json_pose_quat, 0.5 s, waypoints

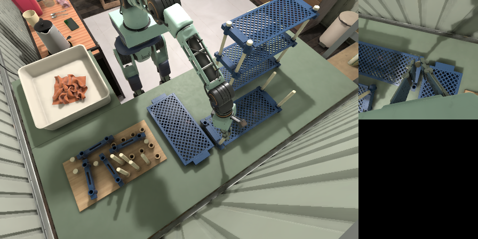R 779 58 970, 30 16 -94, 48 -88 0, 15. Base. Camera 888 -284 1738, -34 23 -91, 53 84 1
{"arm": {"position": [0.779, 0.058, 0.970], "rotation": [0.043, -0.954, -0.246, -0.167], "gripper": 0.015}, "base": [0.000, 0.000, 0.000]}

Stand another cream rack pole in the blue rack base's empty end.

{"arm": {"position": [0.779, 0.058, 0.968], "gripper": 0.029}}
